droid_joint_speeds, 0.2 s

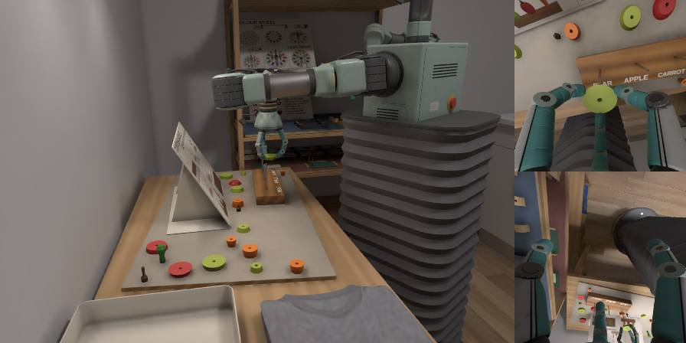R joints 110 59 -87 131 -111 122 82, 349 -262 1137, 0 0 -100, -64 77 0, 142, tips 0 -82 147, 71 41 147, -71 41 147. L joints 82 61 -86 129 -130 109 16, 378 278 981, 0 0 -100, 96 -28 0, 50, tips 0 32 147, 28 -16 146, -29 -17 146. Torso joints 425. Base. Camera -546 1075 1306, 74 -60 -30, -63 -77 -3

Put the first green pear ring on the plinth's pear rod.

[0.00, 0.00, 0.00, 0.00, 0.00, 0.00, 0.00, 0.00, 0.000, 0.000, 0.000, 0.000, 0.000, 0.000, 0.000, 0.000, 0.000, -0.07, 0.01, -0.02, -0.08, -0.04, -0.08, -0.05, 0.75, 0.000, 0.000, 0.000, 0.000, 0.000, 0.000, 0.000, 0.000, 0.000, 0.000, 0.000, 0.000, 0.00]
